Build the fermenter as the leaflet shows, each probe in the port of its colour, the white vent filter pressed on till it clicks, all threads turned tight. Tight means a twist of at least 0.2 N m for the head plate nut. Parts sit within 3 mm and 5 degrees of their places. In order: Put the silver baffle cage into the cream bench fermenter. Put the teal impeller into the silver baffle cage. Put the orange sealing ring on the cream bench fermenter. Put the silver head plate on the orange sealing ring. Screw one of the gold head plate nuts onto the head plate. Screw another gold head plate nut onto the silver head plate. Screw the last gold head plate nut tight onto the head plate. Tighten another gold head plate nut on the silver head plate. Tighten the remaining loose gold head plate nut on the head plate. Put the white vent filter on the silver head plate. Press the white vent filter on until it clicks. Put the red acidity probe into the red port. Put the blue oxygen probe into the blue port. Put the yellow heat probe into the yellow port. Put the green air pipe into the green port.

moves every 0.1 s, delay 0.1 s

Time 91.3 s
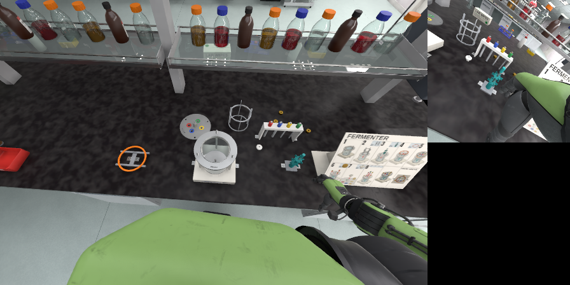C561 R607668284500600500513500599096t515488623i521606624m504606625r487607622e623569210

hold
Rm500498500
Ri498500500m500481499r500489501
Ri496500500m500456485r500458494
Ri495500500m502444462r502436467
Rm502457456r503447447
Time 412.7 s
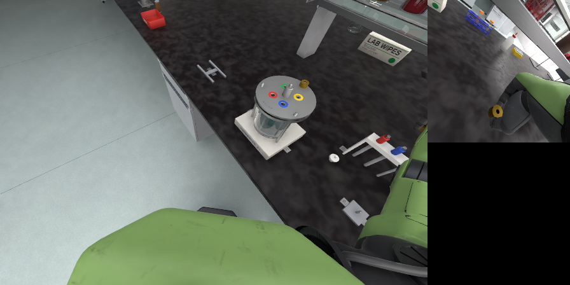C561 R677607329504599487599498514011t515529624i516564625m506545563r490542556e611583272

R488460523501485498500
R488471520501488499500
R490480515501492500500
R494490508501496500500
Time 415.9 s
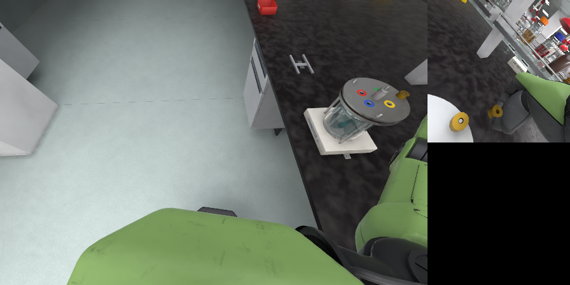C561 R670588342510599491592495540011t516528624i516564625m506545563r490543556e609576281

R474487517499490500500
R467488523499488500500
R462490526499486501500
R459493528499485501500
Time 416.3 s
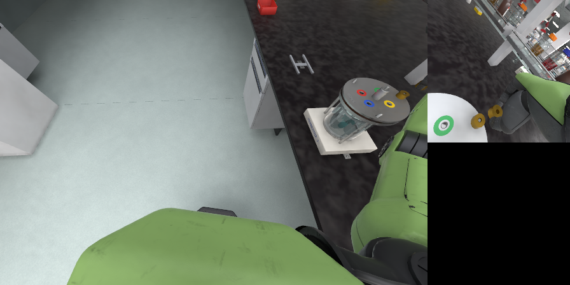C561 R659583349511599491584496553011t516528624i516564625m506545563r490543556e606576285

R457496528499485501500
R455499526499486500500
R455501524499487500500
R458504519499488500500
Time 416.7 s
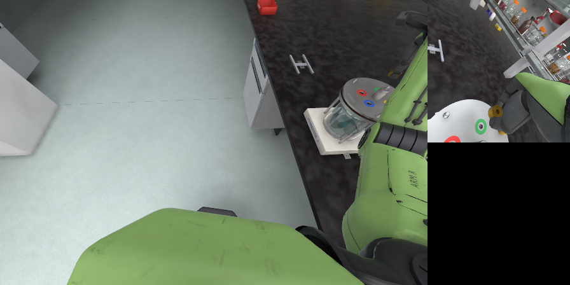C561 R641582360513599492572497570011t516528624i516564625m506545563r490543556e598579292

R463506516499490501500
R470506512499492501500
R478505508499494501500
R488503504500497500500
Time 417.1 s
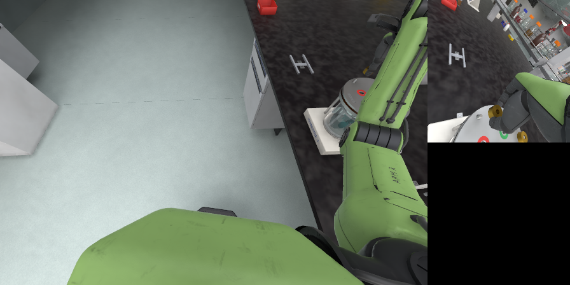C561 R628584366513599492562498579011t516528624i516564625m506545563r490543556e591583296

hold
hold
hold
hold
R500506500501502501500
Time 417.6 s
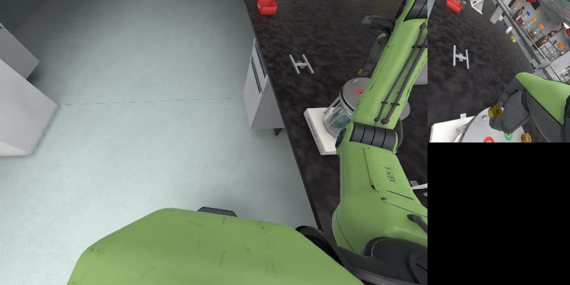C561 R626585367513599492560498580011t516528624i516564625m506545563r490543556e590584296

R500513500502504501500
R500515500502503501500
R500512500501502500500
R500510500501501500500
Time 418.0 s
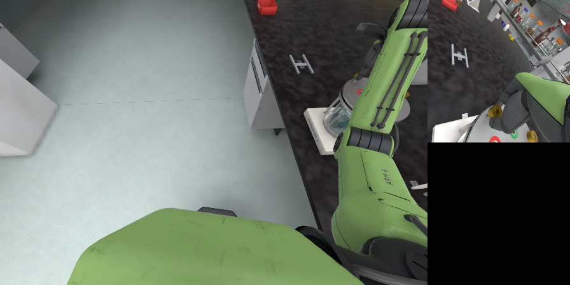C561 R626590367512599494563497577011t516528624i516564625m506545563r490543556e590586295

R500510500500501500500
R500508500499501501500
R500507501499502502500t500514496
R500502501500503503500
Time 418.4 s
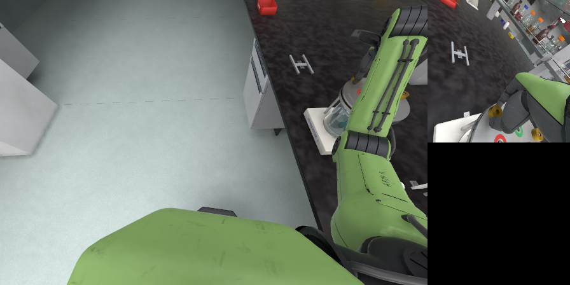C561 R626593367511599493565498576011t516528624i516564625m506545563r490543556e590589294

R500501501501505503500
R501501500503508504500
R502500500505511505500
R502501500505511505500
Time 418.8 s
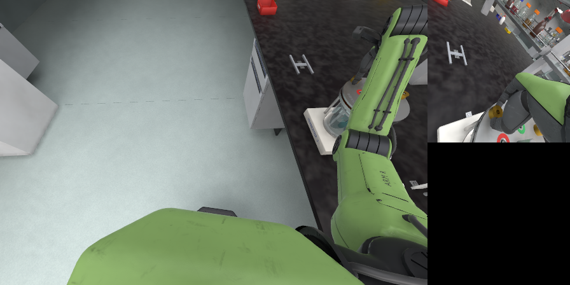C561 R626594367505600495571500570011t514528624i516564625m506545563r490543556e590588294

R501501500504509504500t504514497
hold
R501500500501502501500
hold
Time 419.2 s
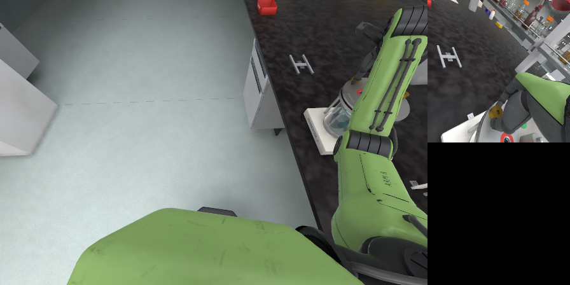C561 R626594367500600500578500563011t514528624i516564625m506545563r490543556e590588294

hold
R500501500t503511497i501492498
Rt501504499i500497499
R500500500501500499500t500499500i500501500
R500500500502499497500t500498500i500502500
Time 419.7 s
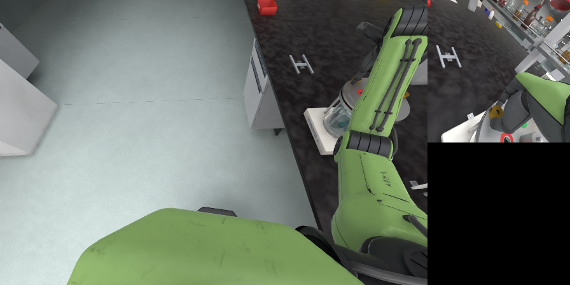C561 R626594367500600500578500562012t514527624i515564625m506545563r490543556e590588294

R499499499505497493500t500497500i500503500
R499497499508495491500t500496500i500504500
R505498503506496493500t501488500i500512500m500499505r500498504
R511499509t501489500i500511500m500498507r500497506
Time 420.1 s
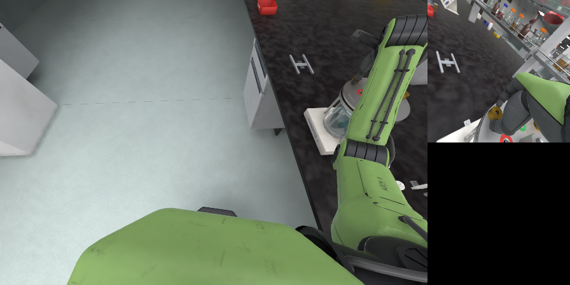C561 R626593367509599508575488565018t514523625i515568625m506545563r490543556e591592290

R509500514500498500500i500509500m500499509r500498508
R503500515500497500500m500500506
R502501514501497500500m500501504r500500504
R504500512501498500500t503508500m500500503
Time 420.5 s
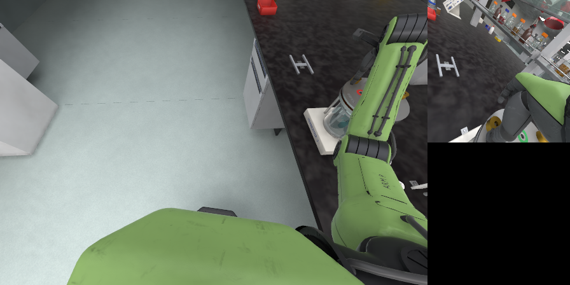C561 R629593372510599509572487568041t513505624i515579625m506543572r490540564e591590292

R507501509t504513500m500500502
R511501506t502517499
R513501501500502499500t499519499
R514501496500503500500t495519499
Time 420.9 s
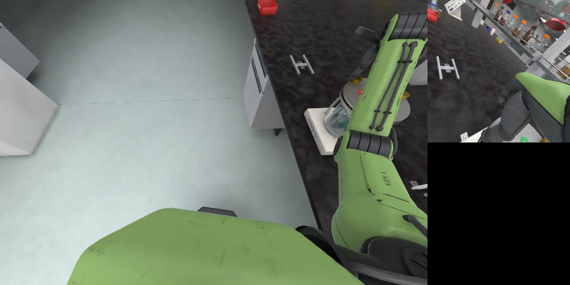C561 R631593374510599509572486568040t523506624i515579625m506543574r490540566e591588293

R512501490500503500500t491514499
R510500487500503499500t488508499
R503501487500503499500t488499500
R496501490500502500500t493495501
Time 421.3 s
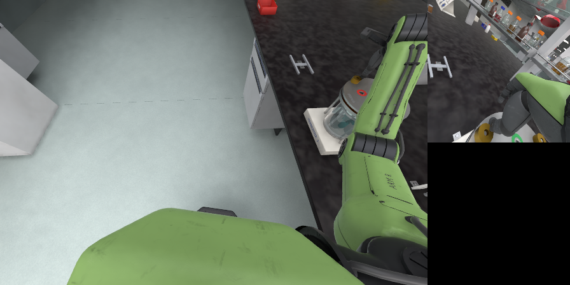C561 R635593371511599509575486564020t516526623i515579625m506543574r490540566e592588292

R491500495t497492501
R490500497499499500500t500490501
R490500501500498500500t503490501
R489500504500497500500t505490501
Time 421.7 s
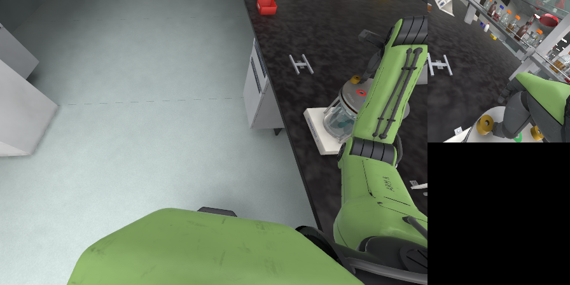C561 R632593369511599509575486564026t509520623i515579625m506543574r490540566e593590290

R489500508500496500500t508492501
R490500512500496500500t511495501
R496501513t513500502
R503501512500498500500t512506501
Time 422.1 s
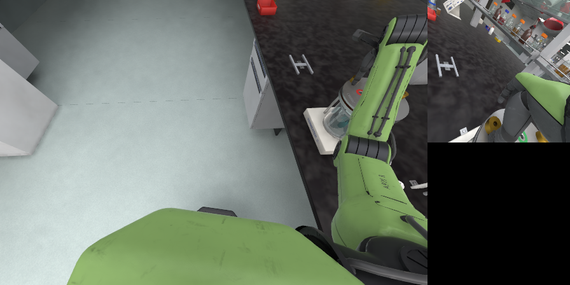C561 R629593372510599509572486568042t511504624i515579625m506543574r490540566e591591292

R508501508500500500500t507510501
R511500504t502511500
R512499499501502500500t498511500
R513499495500503500500t496510500
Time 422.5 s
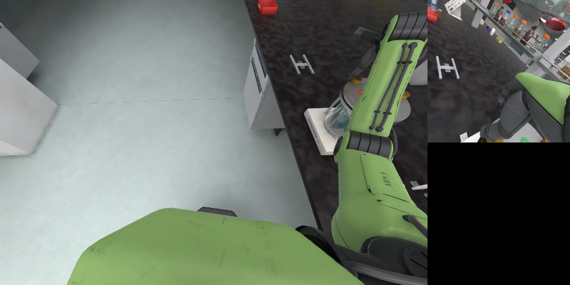C561 R631593374510599509572486568037t526509625i515579625m506543574r490540566e591588293

R512500491500503500500t491509500
R510500488500503500500t488506500
R505501487500503500500t484501500
R499502488499502500500t483493501
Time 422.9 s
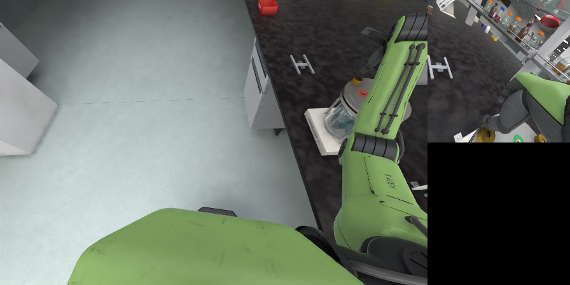C561 R635592371511599510576486564019t526527623i515579625m506543574r490540566e593588291

R492503492t485488501
R488502497499499500500t491487500
R487500502500497500500t495490500
R489500506500496500500t500492500
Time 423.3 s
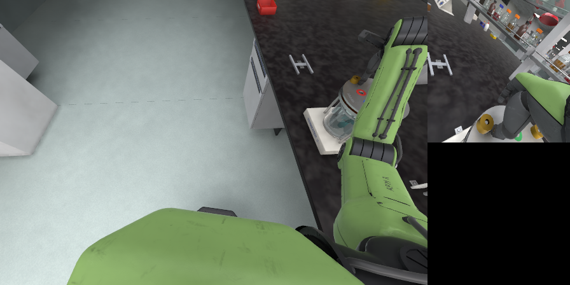C561 R632593368510599509576486564030t507516624i515579625m506543574r490540566e593590290

R491500508500496500500t503495500
R493500511500496500500t507498500
R498500511t509502501
R503500511501498500500t511506501
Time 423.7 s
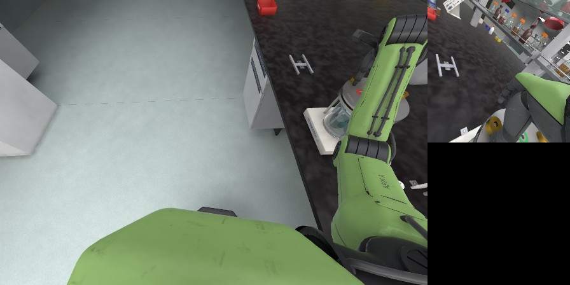C561 R629593372510599509572487568041t505505623i515579625m506543574r490540566e591591292

R508500509t511510501
R511501507501501500500t508515501
R514501502500502500500t503518500
R514501497500503500500t499520500
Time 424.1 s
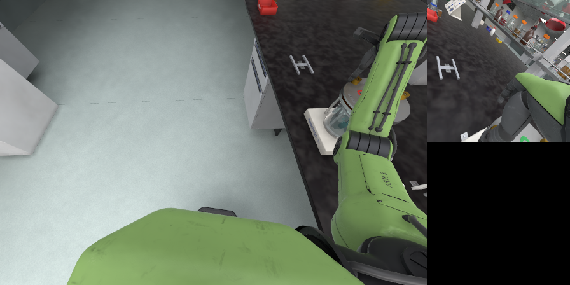C561 R631593374510599510572486568042t522504624i515579625m506543574r490540566e591588293

R512500495t495518499
Rt492511499
Rt490504500
Rt489498500
